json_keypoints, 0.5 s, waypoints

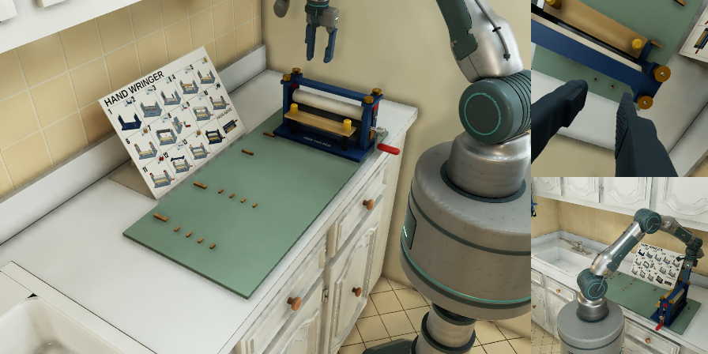R 471 -472 256, 6 -1 -100, 97 -21 6, 40. Base. Camera 290 936 852, 19 -78 -60, -98 -22 -2
{"arm": {"points": [463.2, -470.0, 375.5, 441.4, -465.2, 253.8, 499.7, -478.0, 257.6]}, "base": [0.0, 0.0, 0.000]}

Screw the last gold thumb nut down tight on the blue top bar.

{"arm": {"points": [405.8, -449.0, 376.0, 383.2, -443.7, 254.6, 441.5, -456.5, 257.9]}, "base": [0.2, 0.1, 0.000]}
